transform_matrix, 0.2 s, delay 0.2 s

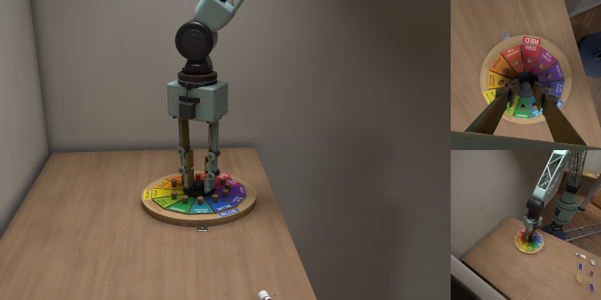R 712 392 55, 0 0 -100, -98 -20 0, 42. Base. Camera -56 1311 577, 56 -75 -35, -80 -60 0
matrix: 0.199 -0.980 0.002 0.712 -0.980 -0.199 -0.001 0.392 0.001 -0.002 -1.000 0.055; gripper: 0.042
base: 0.000 0.000 0.000

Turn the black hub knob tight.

matrix: 0.762 -0.648 0.003 0.712 -0.648 -0.762 0.000 0.392 0.002 -0.001 -1.000 0.055
